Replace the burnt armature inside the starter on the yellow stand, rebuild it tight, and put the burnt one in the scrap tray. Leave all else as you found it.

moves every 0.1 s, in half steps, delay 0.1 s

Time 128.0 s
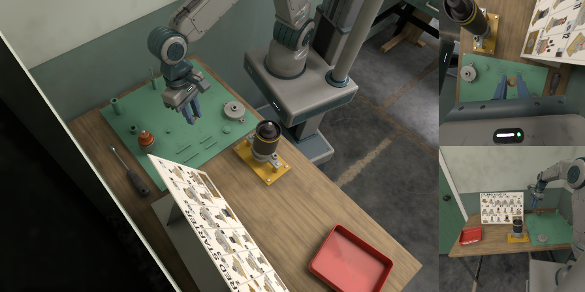C559 R482681380521597485440500420019e536601445

R397518511
R398518511
R400518511
R406518510
R428520508
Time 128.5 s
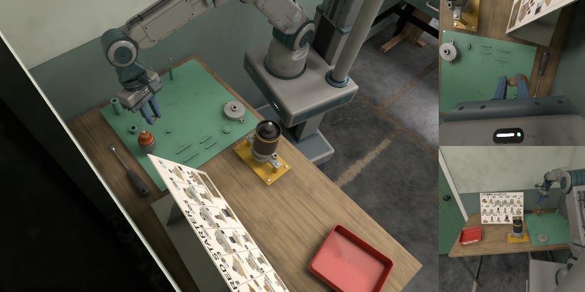C559 R454686383521597485440500420019e518614438

R452522505
R476520501
R490520499
R496516501
R498512502
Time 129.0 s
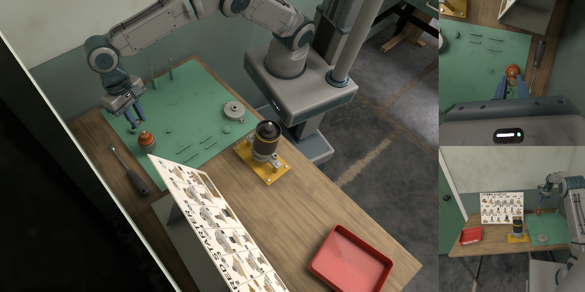C559 R445692384521597485440500420019e508623436

hold
R500504500
hold
hold
hold
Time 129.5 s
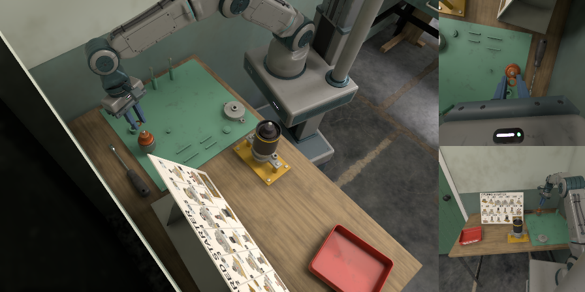C559 R444693384521597485440500420019e508623436

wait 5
R507506493
R514514486
R514516486
R511514492
R506514497
R502514498
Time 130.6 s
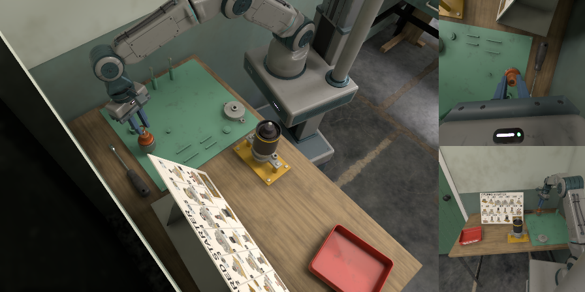C559 R447696382521597485440500420019e509623435

R500514500
R500516500
R500518500
R500518500
R500510500
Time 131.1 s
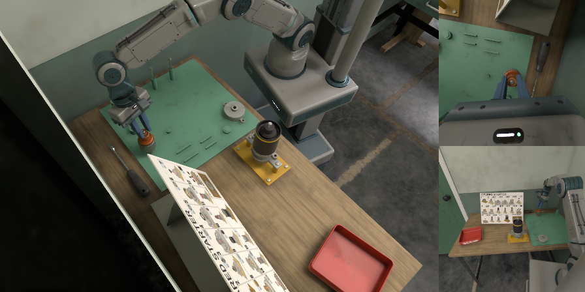C559 R447701381521597485440500420019e509623434

hold
hold
R500500500500500500516
hold
hold
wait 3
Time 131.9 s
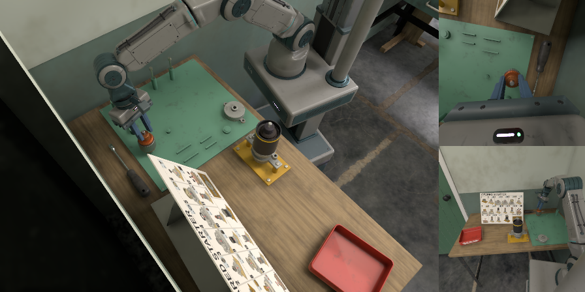C559 R447702381521597485440500420036e509624434

R500486502
R502462502
R518446499500502500500
R542444496502504502500
R568450496505504503500
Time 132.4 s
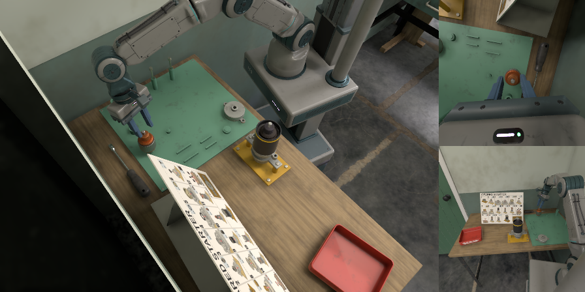C559 R449695381521597484440500420035e511621435

R588454495505506503500
R598456494505508505500
R600456493507508507500
R600458493507508507500
R598460494507510507500
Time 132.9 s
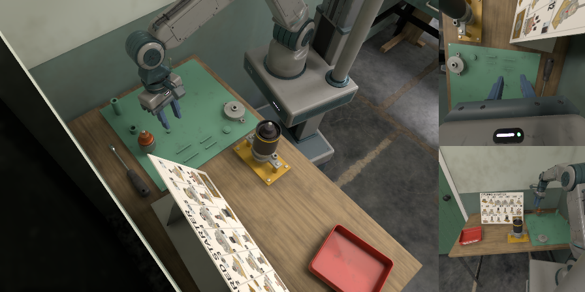C559 R472682379515598488435501424035e531606440

R600464495509510507500
R602470495509510507500
R604478495507512507503
R606482495507510507500
R606488493507510505500
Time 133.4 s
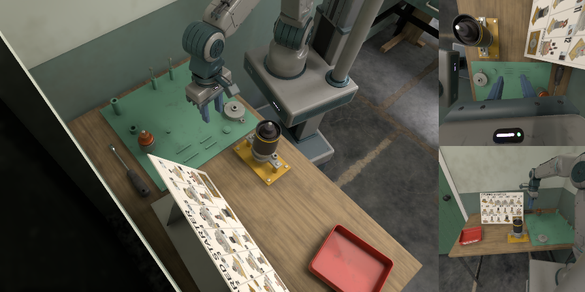C559 R500674378507600494427500431039e549596449

R606496493507510505500
R604500493507508505503
R598500494505506505500
R580508494505504503500
R554524498
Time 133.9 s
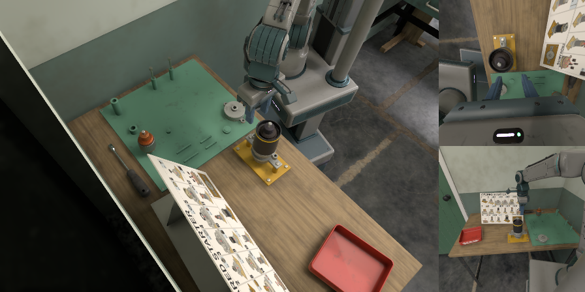C559 R528672376500600499422500437041e559593457

R528542498
R510554499
R502552500
R498540500
R498522500
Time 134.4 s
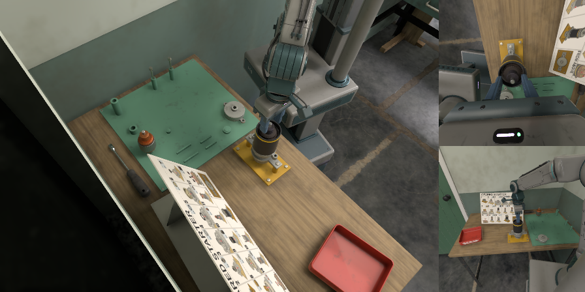C559 R536683375500600501421500438041e560594454

R500508500
R500502500
hold
R500500500500502500460
R500500500500502500460
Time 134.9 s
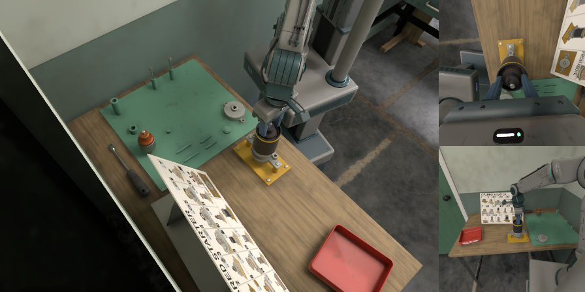C559 R536686375500600500421500438041e560594453

R500500500500500500460
hold
R500500502500500500460
hold
hold
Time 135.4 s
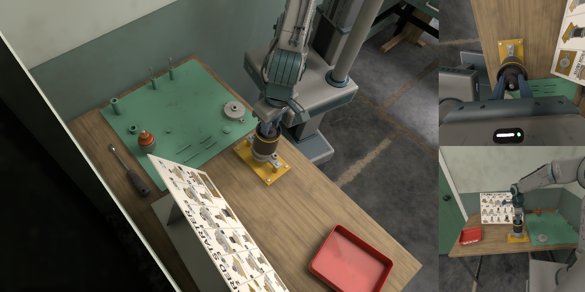C559 R536686375500600500421500439027e560594453

hold
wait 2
R500488500
R500474500
R498448500
R498428502
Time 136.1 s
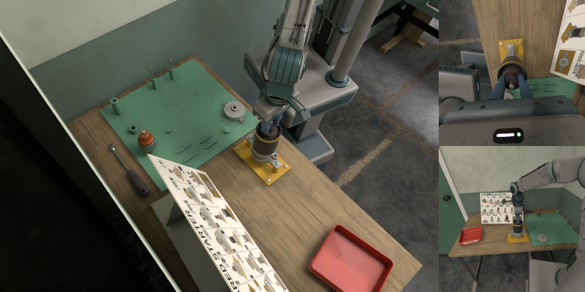C559 R536683375500600501421501439027e560594454

R500414500
R500412500
R502414500
R504422497
R515444482498500500500
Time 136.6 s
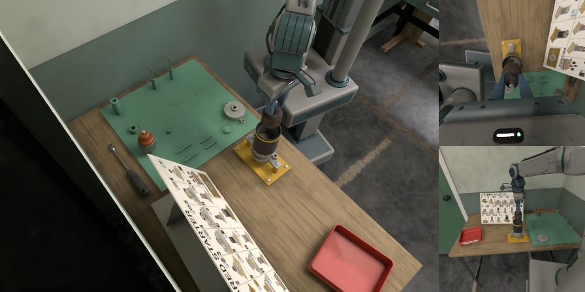C559 R536661375500600500421501439027e561592459

R531470463496502499500
R548490442493504497500
R558500427491504495500
R563512416491506493500
R558522413489506494500e509520440
